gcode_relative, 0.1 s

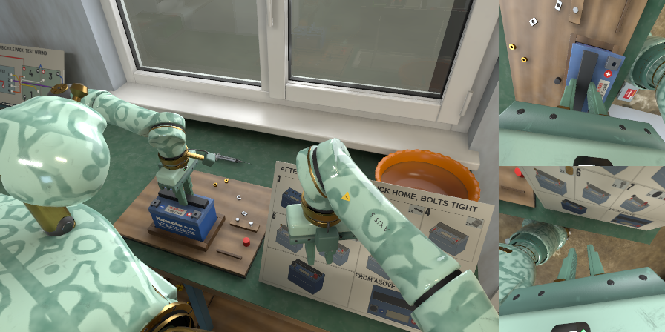R 400 -263 228, 0 -1 -100, 63 -77 1, 21. L 433 136 128, 0 0 -100, -97 -25 0, 22. Base. Camera 56 -416 772, 57 49 -66, 60 -80 -8

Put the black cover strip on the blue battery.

T2 G91 G1 X0.0 Y0.0 Z2.0 A0.0 B0.0 C0.0 S0.0
